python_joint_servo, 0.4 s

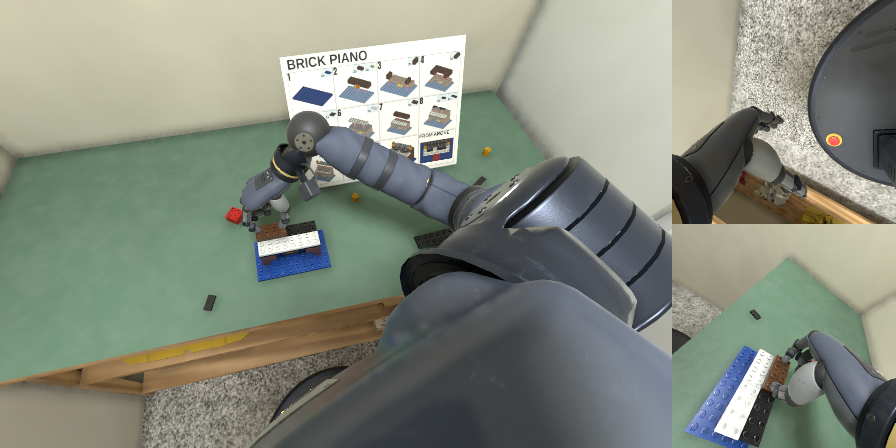R joints 15 39 -19 112 66 -79 -25, 439 -182 885, -10 4 -99, 51 86 -1, 21, tips 15 24 124, 15 74 125, 6 45 64, -10 43 56, -22 42 51. L joints -25 5 2 59 -1 -50 29, 32 271 459, -72 -21 -66, -53 -44 72, 96, tips 15 12 123, 21 -106 124, 4 -106 125, -13 -107 122, -28 -104 102. Torso joints 739. Base. Head -43 58. Camera 99 -47 1436, 39 -37 -85, -69 -73 0
right.servo_j([0.256, 0.674, -0.333, 1.962, 1.144, -1.384, -0.445])
right.gripper.move(0.021)
right.move_thumb(0.015, 0.024, 0.124)
right.move_index(0.015, 0.074, 0.125)
right.move_middle(0.006, 0.045, 0.064)
right.move_ring(-0.010, 0.043, 0.056)
right.move_little(-0.022, 0.042, 0.051)
left.servo_j([-0.432, 0.090, 0.027, 1.036, -0.013, -0.866, 0.500])
left.gripper.move(0.096)
left.move_thumb(0.015, 0.012, 0.123)
left.move_index(0.021, -0.106, 0.124)
left.move_middle(0.004, -0.106, 0.125)
left.move_ring(-0.013, -0.107, 0.122)
left.move_little(-0.028, -0.104, 0.102)
torso.move(0.739)
base.move(0.000, 0.000, 0.000)
head.move(-0.758, 1.012)

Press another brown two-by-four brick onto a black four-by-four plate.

right.servo_j([0.259, 0.672, -0.335, 1.959, 1.146, -1.387, -0.442])
right.gripper.move(0.035)
right.move_thumb(0.015, 0.011, 0.124)
right.move_index(0.015, 0.081, 0.125)
right.move_middle(0.006, 0.044, 0.074)
right.move_ring(-0.010, 0.040, 0.065)
right.move_little(-0.022, 0.039, 0.056)
left.servo_j([-0.434, 0.090, 0.027, 1.040, -0.014, -0.868, 0.501])
